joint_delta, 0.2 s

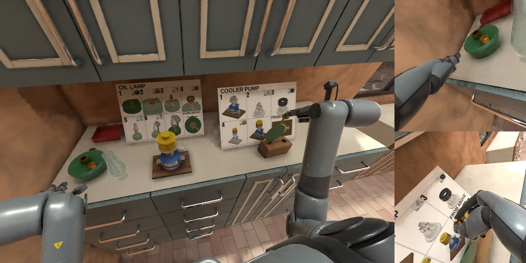R joints 8 23 42 127 24 -95 80, 474 -543 204, 76 33 -57, 21 -94 -26, 0, tips 16 35 123, 24 57 125, 6 45 63, -13 42 57. L joints -11 8 -8 144 -23 -103 37, 396 323 64, 3 4 -100, -76 -64 -5, 29, tips 58 -103 74, 34 -145 95, 6 -153 101, -22 -144 97. Torso joints 647. Base. Head -17 41. Camera 131 -25 529, 72 -22 -66, -30 -96 0

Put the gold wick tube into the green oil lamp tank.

R542502514490589513460500t502509497i499491496m500500500r500499501 L500500500500500500500499t500500500i500501501m500500500r500500499 B500500500
